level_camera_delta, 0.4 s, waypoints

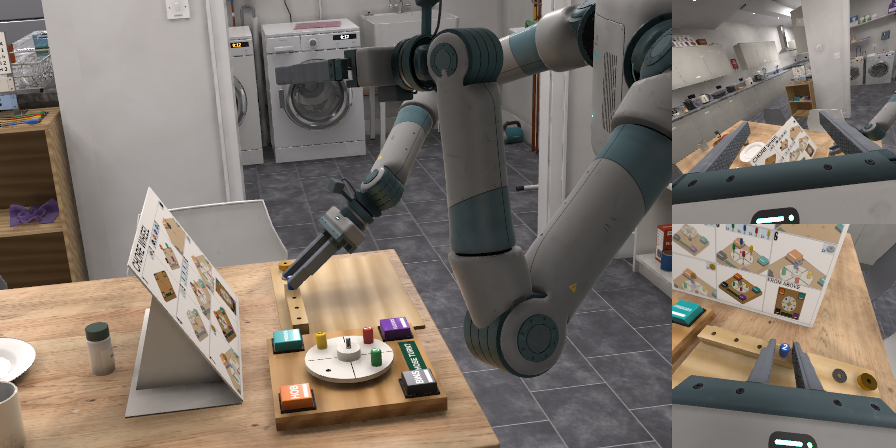R -130 680 1602, -75 62 -24, -30 1 95, 30. L -31 199 1200, -67 14 73, 74 11 66, 128. Base. Camera 738, -2 33 94, 100 6 0

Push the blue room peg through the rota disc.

R500496500500500500470 L500500499 B500500500
